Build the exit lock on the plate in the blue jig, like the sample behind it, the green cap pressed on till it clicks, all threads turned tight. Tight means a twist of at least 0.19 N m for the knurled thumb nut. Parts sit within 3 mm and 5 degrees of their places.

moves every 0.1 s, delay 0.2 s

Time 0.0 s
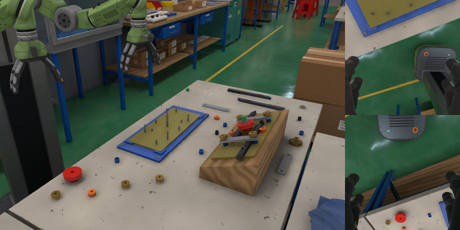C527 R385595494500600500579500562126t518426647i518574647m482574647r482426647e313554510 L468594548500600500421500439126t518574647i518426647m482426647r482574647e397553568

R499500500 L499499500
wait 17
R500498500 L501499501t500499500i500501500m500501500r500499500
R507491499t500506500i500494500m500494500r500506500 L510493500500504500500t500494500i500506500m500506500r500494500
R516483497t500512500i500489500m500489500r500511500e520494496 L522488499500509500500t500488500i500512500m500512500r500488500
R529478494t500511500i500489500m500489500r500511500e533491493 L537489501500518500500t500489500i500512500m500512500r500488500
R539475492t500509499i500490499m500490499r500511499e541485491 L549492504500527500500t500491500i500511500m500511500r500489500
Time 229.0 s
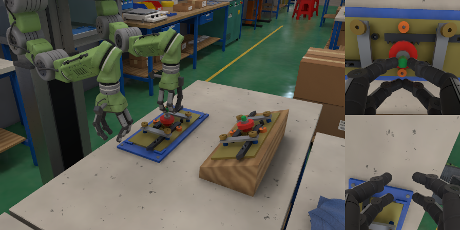C527 R454625461500600500403500526030t519477647i518523646m482523646r482477646e396582508 L499625508500600501550500587010t518513646i518487646m482494644r482505644e454574570

hold
hold
L500500502
R500499502 L500500503
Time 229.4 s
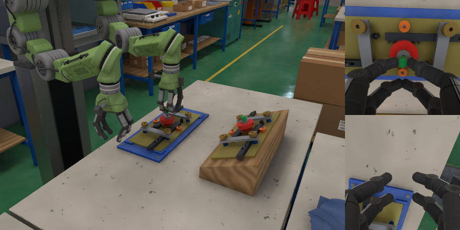C527 R454625461500600500403500526030t519477647i518523646m482523646r482477646e396582508 L499625508500600500550500587010t518513646i518487646m482494644r482505644e454575570

hold
hold
hold
L500500501t500482491i500525487m500520489r500480489
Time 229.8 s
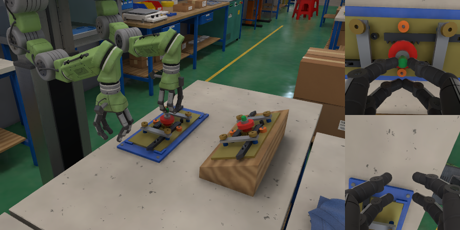C527 R454625461500600500403500526030t519477647i518523646m482523646r482477646e396582508 L499626509500600500550500587010t518513646i518487646m482494644r482505644e454575570

L500501501t500480490i500527486m500522487r500478487
L500502501i500528485
L500502501r500478487
L500503501500500499500
L499503501
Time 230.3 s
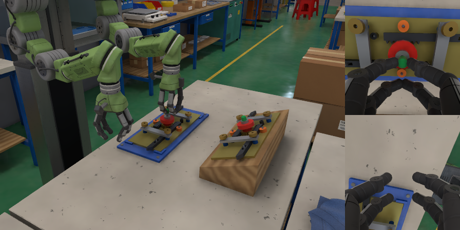C527 R454625461500600500403500526030t519477647i518523646m482523646r482477646e396582508 L499626509500600500550500587010t518512646i518487646m482495644r482505644e454575570

L499503501
L499504501
L500505501
L500505501
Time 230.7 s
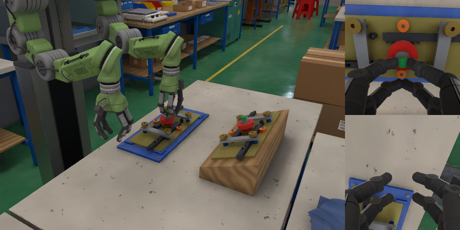C527 R454625461500600500403500526030t519477647i518523646m482523646r482477646e396582508 L499628509500600500550500587010t518512646i518487646m482495644r482505644e454576570

L500504501
L499506501
L499508501
L499509502
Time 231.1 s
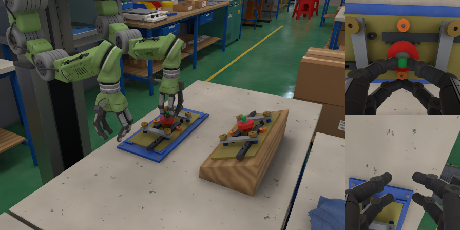C527 R454625461500600500403500526030t519477647i518523646m482523646r482477646e396582508 L499630508500600500550500587010t519512646i518487646m482495644r482505644e454577570

L500508501
L500508501
Li500527487
R501500500
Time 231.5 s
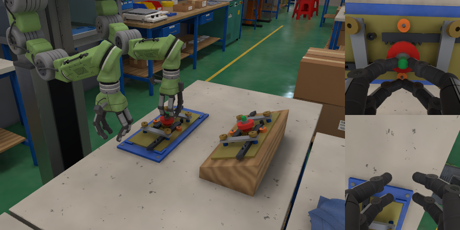C527 R454625461500600500403500526030t519477647i518523646m482523646r482477646e396582508 L499630508500600500550500587009t519513646i518488645m482495644r482505644e454577570

hold
L500505502t500490496i500514495m500512495r500488495
L500501502t501500500i500501500m500501500r500499500
L500499502t500501500i500499500m500499500r500501500
L499499502t500502500m500499500r500501500
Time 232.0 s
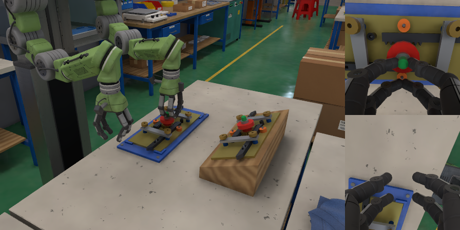C527 R454625461500600500403500526030t519477647i518523646m482523646r482477646e396582508 L499630508500600500550500587010t519513646i518487645m482495644r482505644e454577570

Lt499502499i500499499m500498499r500502499
L499498501t500503500i500499500m500498500
L499497501t500505500i500495500m500491500r500509500
Lt500503501i500494501m500490502r500510502
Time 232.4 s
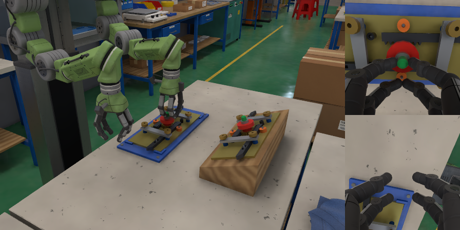C527 R454625461500600500403500526030t519477647i518523646m482523646r482477646e396582508 L499630508500600500550500587015t519515646i518485645m482492645r482507645e454577570

L500492502500496500500i500495501m500491502r500510502
L501481503500490500500t499501501i500499501m500494502
R501497506500494500500t500497500i500503500m500503500r500497500 L503479505500477500500
R504493513500484500500 L505488508500462500500
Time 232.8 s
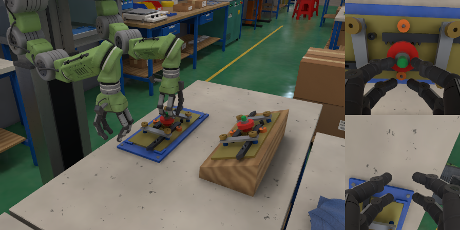C527 R454625461500600500403500526030t519477647i518523646m482523646r482477646e396582508 L499629509500600500548500588024t519519646i518480646m482483646r482516646e454576570

R509494522500471500500 L507496510500451500500
R513499531500460500500 L507500510499446500500
R515504536500452500500 L508501511499444500500
R516506538500448499500 L508501511500443500500
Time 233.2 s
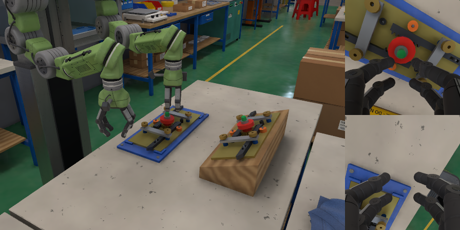C527 R456623466500600500400500502035t519474647i518526646m482526646r482475646e396580510 L501623511500600500498500600024t518520647i518480647m482481647r482519646e454571572

R515506539500447499500e499500506 L507501510500443500500e503495504
R514506540500446500500e501501510 L507502510500443500500e502501502
R514506538500449500500 L508503511500443500500t500505500i500495500m500494500r500506501
R512506534501455500500 L508504511500443500500t500506500i500494500m500493500r500507501
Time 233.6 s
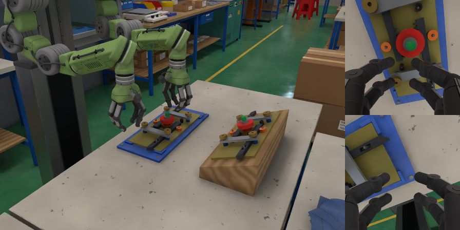C527 R463626482500600500426500432036t519474647i518526646m482526646r482474646e395579515 L505624515500600500423500564024t518520647i518480647m482481647r482519646e455568574

R509506528501464500500 L507504511500443499500
R507507520501474499500 L507504510500443499500r500503500e502498505
R504505512500484499500 L507503509500446499500m500499500e503500504
R501502505500493499500 L506503509500452500500e503503503
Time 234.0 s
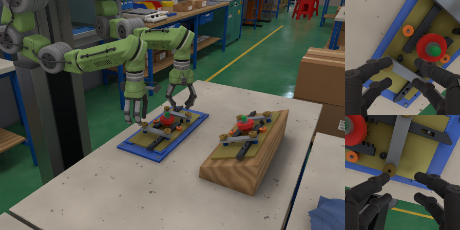C527 R469629497499600499486499401036t519474647i518526646m482526646r482474646e396579518 L509626520500600500401500483034t518525647i518475647m482475647r482525647e456566576

L504505507500461500500e502504503
L503509505500472500500
L502508503500483499500
L500504502500492499500
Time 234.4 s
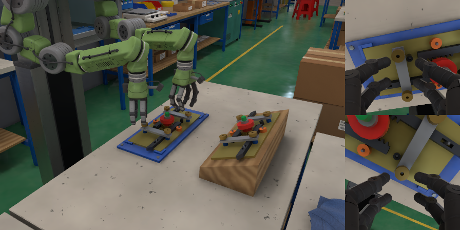C527 R470630500500600500501500400036t519474647i518526646m482526646r482474646e396579519 L511628523500600500437500422036t518526647i518474647m482474647r482526647e457567578

hold
hold
hold
hold
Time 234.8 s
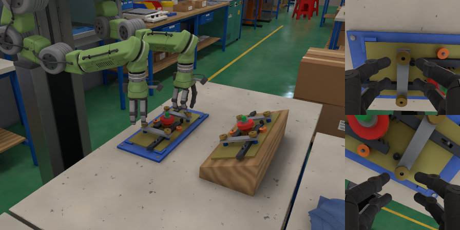C527 R470630500501600500500500400036t519474647i518526646m482526646r482474646e396579519 L512630524500600500451500413036t518526647i518474647m482474647r482526647e457567578

hold
L499499500
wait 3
R499502500500494500500t500502500i500498500m500498500r500502500 L498503499500491500500t500497499i500503499m500504499r500496499
R499505500500489500500t500507498i500491498m500491498r500508498 L498506498500481500500t500493498i500509498m500509498r500491498
R499508499500487501500t500502500i500497500m500497500r500503500 L498508498499477500500t500498499i500502499m500503499r500497499
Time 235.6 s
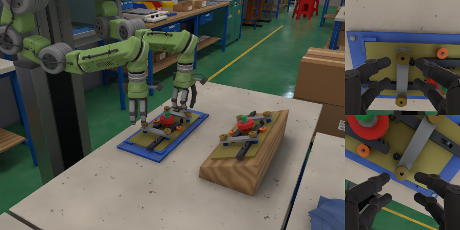C527 R470630500501600500501500400036t519474647i518526646m482526646r482474646e396579519 L512630524500600500452500412036t518526647i518474647m482474647r482526647e457567578

R500509499500488500500t500507498i500491498m500491498r500509498 L498509498499479500500t500495498i500507498m500507498r500493498
R500507500500492500500t500503501i500498501m500498501r500502501 L498507499500487500500t500498501i500501501m500502501r500498501
R499505500i500497501m500497501r500503501 L499504499500495500500t500492501i500504501
Rt500499501i500503501m500498501r500502501 L499502500t500502502i500496502m500501502r500498502
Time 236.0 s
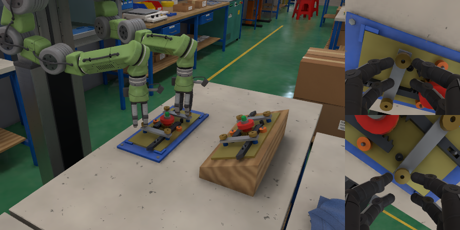C527 R470634499500600500519500402023t519480646i518519645m482519645r482481645e396580519 L512634523500600500481500402024t518521645i518480645m482481645r482519645e457567578

R499502501t500498500m500496500r500504500 L499502501t500504501m500504501r500496501
R499501501t500504498i500494498m500495498r500505498 Lt500505500i500498500m500505500
R499501501t500513496i500482494m500485494r500515494 L499501501t500488497i500513496m500511496r500489496
Rt500520492i500471488m500476488r500524488 Lt500478492i500526490m500522489r500478489
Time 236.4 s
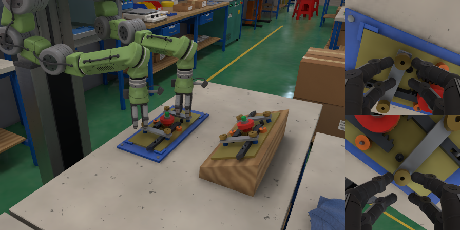C527 R470635499500600500520500402025t519480647i518521646m482516646r482484646e396580519 L511635523500600500483500402028t518522647i518478647m482483647r482516647e457567577

R499501501500504500500t500522490i500467484m500474486r500526486 L500500501500504500500t500496500i500503500m500500501r500501500
R499501504500525500500t500522490m500481489r500519489 L501500504500525500500t500494497i500510497m500504499r500495499
R499501508500547500500t500523489i500467483m500480489r500520489 L502501508500547500500t500486494i500522491m500515494r500485494
R501501509500557500500 L504501508500557500500t500480490i500529485m500524486r500476486
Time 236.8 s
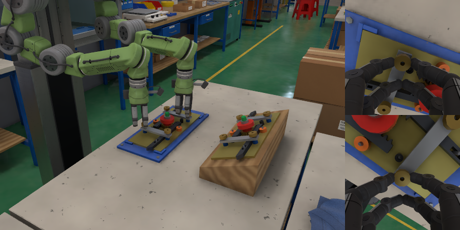C527 R470635499500600500513500401018t519483646i518517646m482505642r482495642e396581519 L512635523500600500476500403021t518518647i518481646m482492644r482508644e457568577

R503501509500559500500e503505500 L506500507500559500500t500482492i500527488m500520489r500480489e503512502
R505501508500559500500 L507500505500559500500t500482492
R506500507500560500500 L508499503500559500500i500525489m500519490r500481490
R507500505500560500500 L508500501500559500500t500483493m500518490r500482490
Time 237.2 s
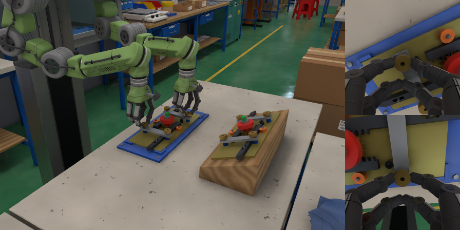C527 R471636503500600500435500424017t518483646i518517646m482505642r482495642e396584519 L514636526500600500411500454018t518517646i518483645m482494643r482505643e457572579

R508501503500559500500 L508500499500559500500r500482491
R508500501500559500500 L507499497500559500500i500524489m500518491
R508500499500559500500 L507499496500560500500t500484493m500517491r500483491
R507500497501559500500 L505500494500560500500i500524490
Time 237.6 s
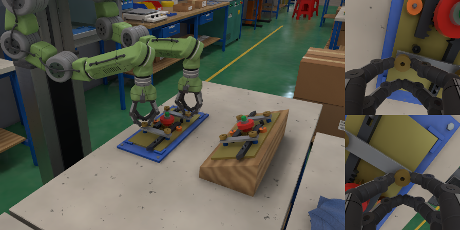C527 R475636504500600499400500503017t519483646i518517646m482505642r482495642e400587519 L518636526500600500408500540018t518517646i518483646m482494644r482505644e460574578

R506500495500559499500 L503500492500559499500t500485494i500523491r500484492
R505500494500559500500 L501499492500559499500i500522491m500516492
R503500493500559500500 L500499491500559500500
R501500492500560500500 L498500491500559500500m500515492r500485492
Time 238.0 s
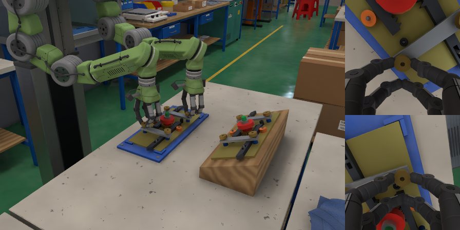C527 R478636502500600500440500580017t519483646i518517646m482505642r482495642e404591518 L520636523500600500474500596018t518517646i518483646m482494644r482505644e463576575

R499500492500559500500 L495499492500559500500t500486494i500521491
R497500492500559499500 L493499493500559500500i500520492m500514493r500486493
R496500493500559499500 L492500494500559500500t500486495r500487493
R494500494500559500500 L491499496500559500500
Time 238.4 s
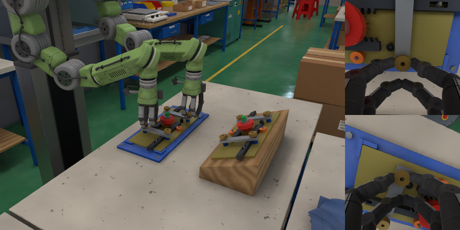C527 R479636499500600500524500597017t518483646i518517646m482505642r482495642e406594517 L520636519500600500558500581018t518517646i518483646m482494644r482505644e464578573

R492500495500559500500e498504498 L490499498500560500500i500519492
R491500496500559500500 L490500500500559500500t500486495m500513494r500488494
R491500498500559500500e492498500 L490500502500559500500t500487495i500517493m500512494e496513501
R490500500500559500500e492496501 L490500504500559500500m500511495r500489495e496513502
